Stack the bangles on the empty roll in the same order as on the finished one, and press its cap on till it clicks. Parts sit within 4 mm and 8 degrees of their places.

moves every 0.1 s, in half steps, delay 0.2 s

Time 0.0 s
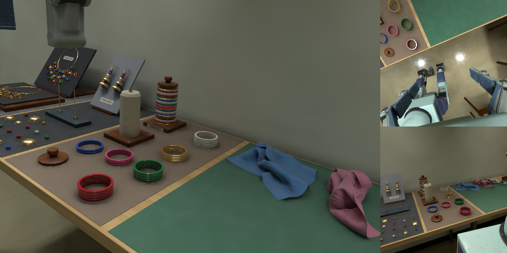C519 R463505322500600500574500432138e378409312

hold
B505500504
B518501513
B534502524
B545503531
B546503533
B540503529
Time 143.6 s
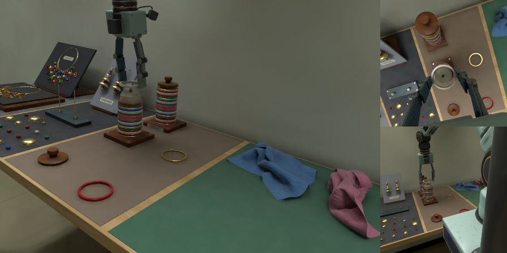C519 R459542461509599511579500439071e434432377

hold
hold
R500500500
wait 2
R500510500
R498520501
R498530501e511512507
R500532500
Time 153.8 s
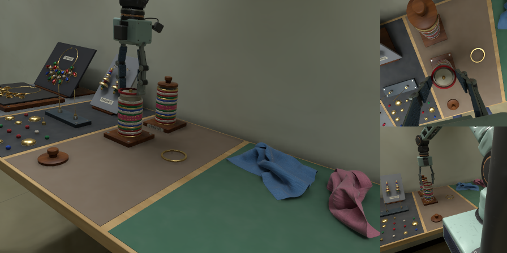C519 R459548462500600500579500439070e440441383

hold
hold
hold
R500500500500500500519
hold
hold
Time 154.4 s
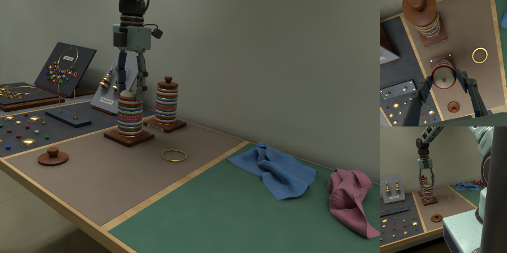C519 R459551462500600500579500439070e441442384

hold
hold
hold
R500494500
R502482499
R506462495
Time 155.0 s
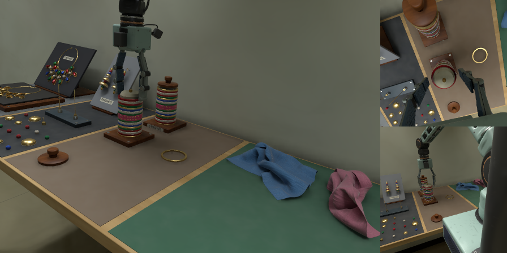C519 R459551462500600500579500439089e441442384

R513442491
R529436478
R548448461
R567476449
R575508444
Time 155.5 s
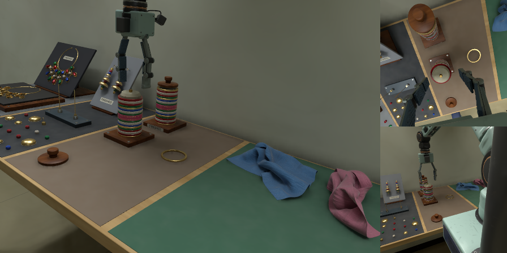C519 R462540460500600500579500439089e440438380

R577536442e541510471
R574554445
R565566453
R556576458
R547584465
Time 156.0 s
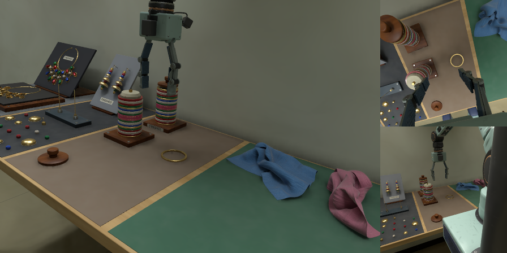C519 R482543446500600500579500439089e448438371

R541594471
R530590480
R518580487500500500500
R508560494
R503538497
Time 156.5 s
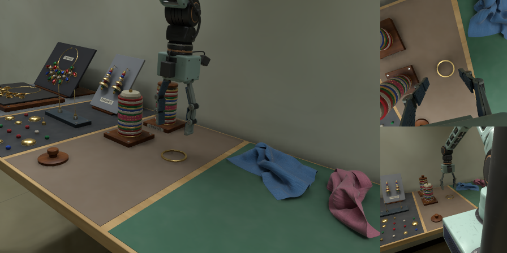C519 R494566437500600500579500439089e458448372

R500518500
R500508500
hold
hold
R500500500
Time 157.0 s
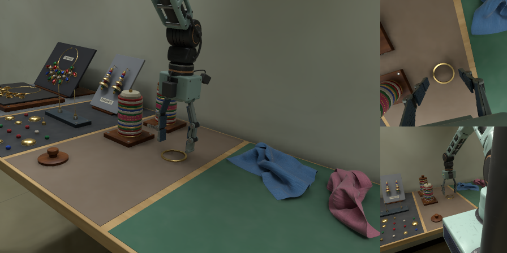C519 R495576436500600500579500439089e460453374

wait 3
R500510500
R500522500
R498528501
R498528501
R500520500
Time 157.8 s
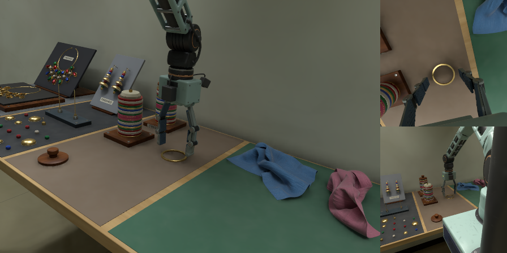C519 R495579436500600500579500439089e461454374

R503512500
hold
R500502500
hold
hold
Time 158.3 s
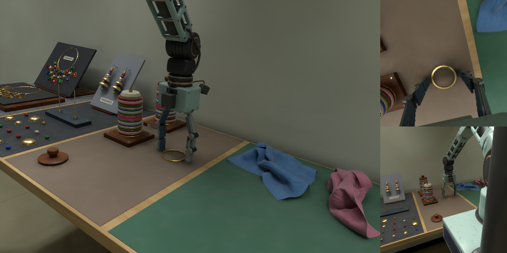C519 R495583436500600500579500439089e462457376

R500500500500500500478
hold
hold
hold
hold
hold
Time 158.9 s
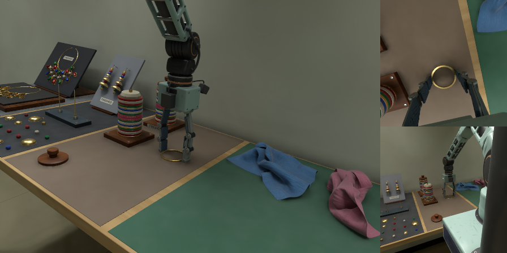C519 R495583436500600500579500439072e461457376

R502494499499500498495
R502482499
R497460503500500500500e494478487
R490434506e489464481
R482414513
R470402520
